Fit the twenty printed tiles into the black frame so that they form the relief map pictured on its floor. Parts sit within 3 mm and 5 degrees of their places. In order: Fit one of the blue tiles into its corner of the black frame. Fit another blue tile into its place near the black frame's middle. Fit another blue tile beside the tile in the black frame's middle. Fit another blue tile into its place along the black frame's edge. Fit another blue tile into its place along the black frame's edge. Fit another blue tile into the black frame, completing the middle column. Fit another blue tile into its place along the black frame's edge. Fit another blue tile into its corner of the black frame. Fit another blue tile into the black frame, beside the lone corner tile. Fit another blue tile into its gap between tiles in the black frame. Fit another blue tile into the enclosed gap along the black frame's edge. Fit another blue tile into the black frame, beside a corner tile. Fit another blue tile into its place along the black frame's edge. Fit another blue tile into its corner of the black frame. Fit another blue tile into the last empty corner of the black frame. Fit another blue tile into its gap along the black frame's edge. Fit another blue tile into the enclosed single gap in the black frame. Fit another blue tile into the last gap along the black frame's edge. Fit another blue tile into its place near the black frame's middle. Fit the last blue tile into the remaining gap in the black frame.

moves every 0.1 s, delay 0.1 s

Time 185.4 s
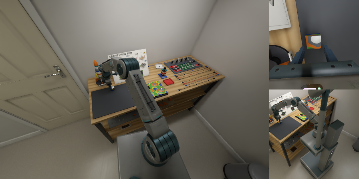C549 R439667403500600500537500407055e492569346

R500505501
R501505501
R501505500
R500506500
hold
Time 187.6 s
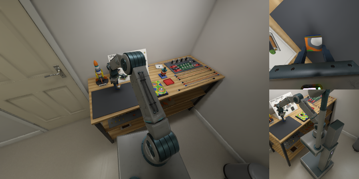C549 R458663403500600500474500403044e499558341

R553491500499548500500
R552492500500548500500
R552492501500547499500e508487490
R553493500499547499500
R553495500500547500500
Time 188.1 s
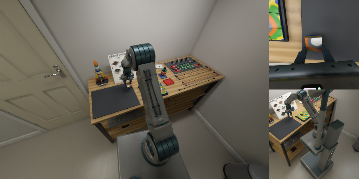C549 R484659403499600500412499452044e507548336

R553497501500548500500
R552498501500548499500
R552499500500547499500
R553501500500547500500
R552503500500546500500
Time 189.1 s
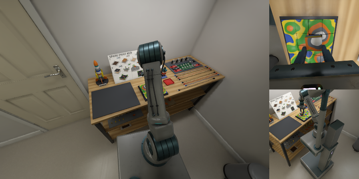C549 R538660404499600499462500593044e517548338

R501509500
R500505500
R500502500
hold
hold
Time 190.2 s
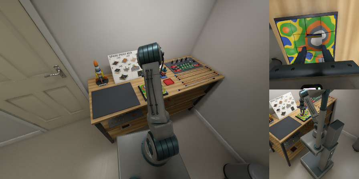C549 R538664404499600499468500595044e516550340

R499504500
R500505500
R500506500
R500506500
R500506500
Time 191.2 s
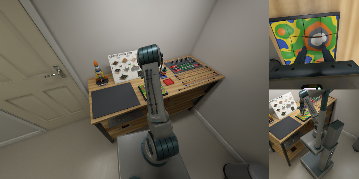C549 R537669405499600500467499595044e516553342

R500501500499500500510
R500501500499500500508
hold
hold
R499502500
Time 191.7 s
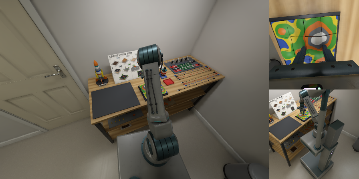C549 R537669405499600500467500595052e516553343

hold
R499500500
R499498500
R500496500
hold
hold
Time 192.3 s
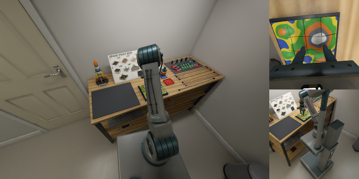C549 R537668404499600500467500595052e516552342

hold
R500493500500500500518
R500485500
R501477498
R502473495
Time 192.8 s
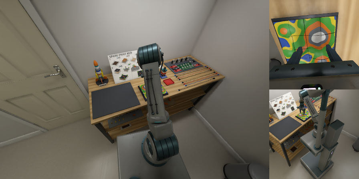C549 R537666404499600500468500595070e516551341

R504469491
R505466488500500499500
R506465484
R507465482
R509466481
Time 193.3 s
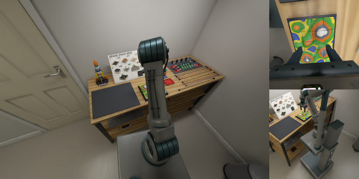C549 R539648399500600500467500595070e517541330

R509468481
R507472483
R505477486
R504484490
R503490494
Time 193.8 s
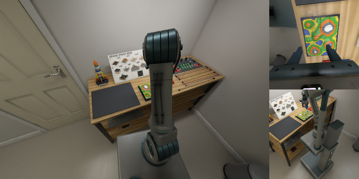C549 R543632390499600500467500594070e520532317

R501495498
hold
hold
hold
hold
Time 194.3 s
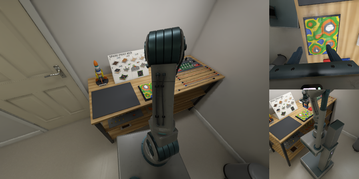C549 R544629388499600500467500594070e521530314

hold
hold
hold
hold
hold
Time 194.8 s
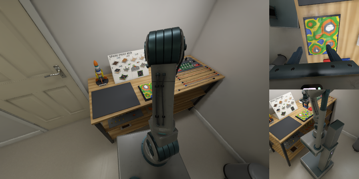C549 R544629388499600500467500594070e520530314

done
